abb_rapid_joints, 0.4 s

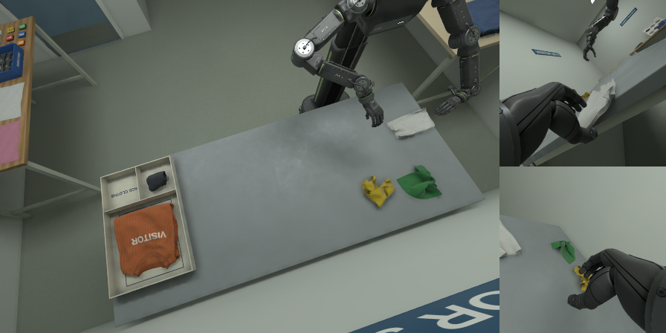R joints 63 69 -81 120 35 -39 51, 520 -218 203, 24 10 -97, 90 36 26, 41, tips 13 12 105, 18 65 105, 4 66 106, -10 66 102, -24 67 92. L joints 43 38 -83 28 -1 81 48, 502 267 17, 21 -66 -72, -22 69 -69, 40, tips 13 -13 104, 18 -66 106, 3 -66 105, -10 -66 102, -23 -68 92. Torso joints 801. Base. Camera 945 -894 1187, -35 3 -93, 28 96 -7
T_ROB_R: MoveAbsJ [62.7,69.4,-80.6,120.1,35.3,-39.1,50.5], vmax, fine, tool0;
T_ROB_R: g_MoveTo 40.7;
T_ROB_R: Set_thumb [12.8,12.5,104.9];
T_ROB_R: Set_index [17.5,65.3,105.2];
T_ROB_R: Set_middle [3.8,66.1,105.5];
T_ROB_R: Set_ring [-10.2,66.1,102.5];
T_ROB_R: Set_little [-23.6,67.1,92.1];
T_ROB_L: MoveAbsJ [43.3,37.8,-82.9,28.3,-0.5,80.6,47.9], vmax, fine, tool0;
T_ROB_L: g_MoveTo 40.4;
T_ROB_L: Set_thumb [12.8,-12.8,104.2];
T_ROB_L: Set_index [17.7,-65.6,105.6];
T_ROB_L: Set_middle [3.4,-65.8,105.3];
T_ROB_L: Set_ring [-10.4,-66.3,101.9];
T_ROB_L: Set_little [-22.9,-67.6,91.8];
Set_torso [800.9];
Set_base [0.0,0.0,0.0];

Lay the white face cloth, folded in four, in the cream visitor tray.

T_ROB_R: g_MoveTo 41.1;
T_ROB_R: Set_thumb [13.2,11.8,104.3];
T_ROB_R: Set_index [17.6,65.1,105.2];
T_ROB_R: Set_middle [3.8,66.2,105.5];
T_ROB_R: Set_ring [-10.2,66.2,102.4];
T_ROB_R: Set_little [-23.6,67.3,92.1];
T_ROB_L: MoveAbsJ [43.0,37.8,-82.8,29.0,-0.3,79.5,47.8], vmax, fine, tool0;
T_ROB_L: Set_thumb [12.9,-12.7,104.2];
T_ROB_L: Set_middle [3.4,-66.0,105.3];
T_ROB_L: Set_ring [-10.4,-66.5,101.8];
T_ROB_L: Set_little [-22.8,-67.7,91.7];
